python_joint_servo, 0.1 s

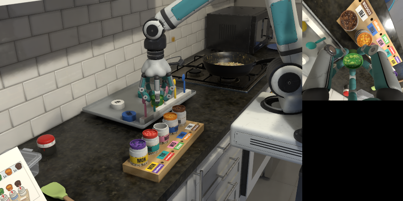R joints -21 6 117 -1 56 -68, 468 156 163, 1 -1 -100, 1 100 -1, 45, tips 0 -29 146, 29 -9 146, 18 26 146, -18 25 146, -28 -9 146. Torso joints 701. Base. Camera -153 1090 616, 53 -76 -38, -83 -56 -4
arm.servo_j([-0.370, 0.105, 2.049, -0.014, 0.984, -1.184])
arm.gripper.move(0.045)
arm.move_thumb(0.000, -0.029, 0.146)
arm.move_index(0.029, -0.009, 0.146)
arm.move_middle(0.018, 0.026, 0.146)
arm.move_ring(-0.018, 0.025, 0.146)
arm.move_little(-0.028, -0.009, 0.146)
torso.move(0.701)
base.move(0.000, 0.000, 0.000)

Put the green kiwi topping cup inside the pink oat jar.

arm.servo_j([-0.484, 0.108, 2.106, -0.001, 0.929, -1.247])
arm.gripper.move(0.030)
arm.move_thumb(0.000, -0.018, 0.142)
arm.move_index(0.013, -0.004, 0.139)
arm.move_middle(0.009, 0.013, 0.140)
arm.move_ring(-0.008, 0.012, 0.140)
arm.move_little(-0.015, -0.004, 0.140)
